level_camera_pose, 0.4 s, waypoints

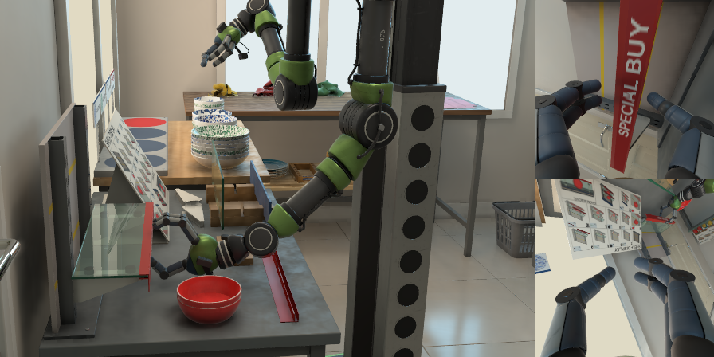R -166 227 2026, -44 54 -72, 69 -31 -65, 25, tips 0 -22 145, 12 21 146, -12 20 146. L -234 527 1351, -93 -34 -13, -33 94 -4, 60, tips 0 39 137, 12 -38 138, -12 -38 139. Base. Camera 591, 1 28 96, 100 -2 0
R459557757456554428569469435025t500500500i500500500m500500500 L441632588407466487467594496060t500500500i500500500m500500500 B500500500

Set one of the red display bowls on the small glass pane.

R459557757456553428569469435025 L453629587402479503479597486124t500534509i500468509m500468509
